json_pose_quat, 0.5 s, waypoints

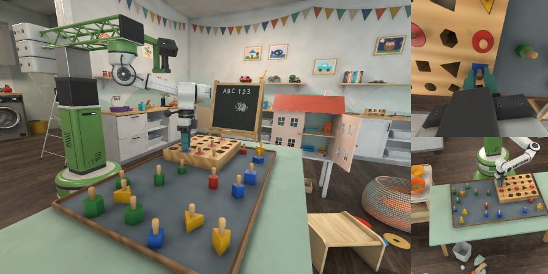R 752 -78 820, 0 0 -100, 28 -96 0, 22. Base. Camera 1152 -730 1050, -41 88 -24, 90 43 3
{"arm": {"position": [0.752, -0.078, 0.820], "rotation": [0.001, 0.990, 0.140, 0.000], "gripper": 0.022}, "base": [0.000, 0.000, 0.000]}

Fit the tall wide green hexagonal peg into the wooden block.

{"arm": {"position": [0.752, -0.087, 0.859], "rotation": [0.001, 0.991, 0.137, 0.000], "gripper": 0.032}}
